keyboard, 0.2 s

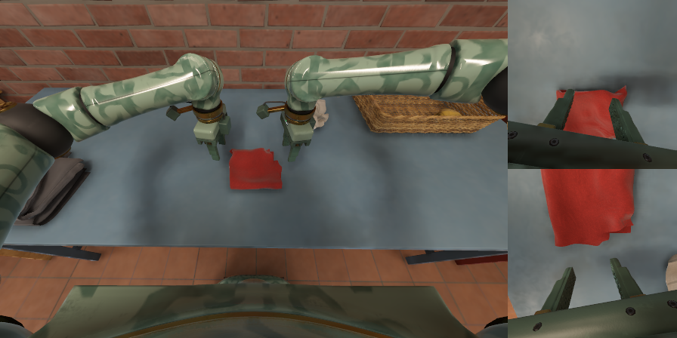R 105 389 331, 0 100 -1, -16 1 99, 53. L -105 387 335, 1 100 -1, 18 0 98, 53. Base. Head 0 56. Camera 498, 0 83 56, 100 0 0

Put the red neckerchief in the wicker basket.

R> d3 r3 s29 e5 z2 L> d4 r4 s28 q5 z3
